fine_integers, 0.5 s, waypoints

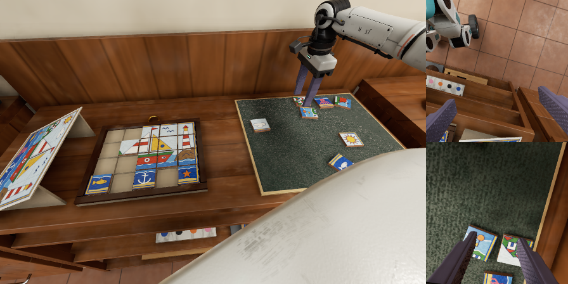R 453 -595 65, -3 -8 -100, 93 -38 0, 63. L 279 359 284, 0 0 -100, 0 100 0, 128. Base. Head -30 50. Camera 137 -38 466, 56 -32 -77, -50 -87 0
45301,-59542,6490,25635,17235,-1128,6300,27935,35926,28361,-24,31403,-31,12800,0,0,0,-5218,8715

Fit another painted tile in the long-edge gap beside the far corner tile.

42361,-71020,4408,25420,17153,-1587,6300,27950,35928,28356,-23,31407,-20,12800,1,-7,0,-5192,8697
